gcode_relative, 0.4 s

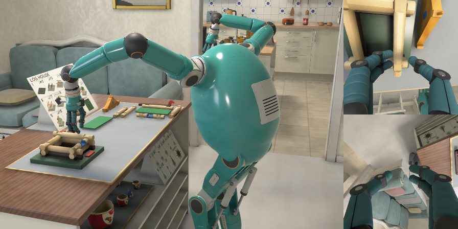R 405 -399 285, 27 -12 -95, 1 99 -12, 32, tips 0 -25 145, 12 24 147, -12 24 147. L 321 626 123, 6 -12 -99, 42 -90 14, 30, tips 0 24 146, 12 -23 147, -12 -23 147. Base. Camera -1005 1530 669, 63 -71 -30, -75 -66 -1

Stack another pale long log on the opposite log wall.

T1 G91 G1 X0.0 Y0.0 Z0.0 A0.0 B0.0 C0.0 S32.0
T2 G91 G1 X33.6 Y-71.5 Z20.0 A0.6 B0.2 C12.4 S29.9
